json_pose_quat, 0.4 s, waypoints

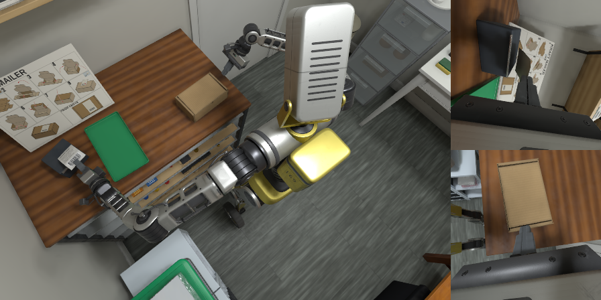R 479 -61 1008, 9 51 -85, 98 11 17, 0. L 473 661 983, 97 22 -6, 6 2 100, 0. Base. Camera -73 398 1921, 25 -24 -94, -59 -80 5
{"right": {"position": [0.479, -0.061, 1.008], "rotation": [0.136, -0.624, -0.733, -0.234], "gripper": 0.000}, "left": {"position": [0.473, 0.661, 0.983], "rotation": [0.430, 0.454, 0.571, 0.532], "gripper": 0.000}, "base": [0.000, 0.000, 0.000]}

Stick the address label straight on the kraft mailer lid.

{"right": {"position": [0.480, -0.061, 1.008]}, "left": {"position": [0.463, 0.518, 0.988], "rotation": [0.444, 0.471, 0.559, 0.518]}}
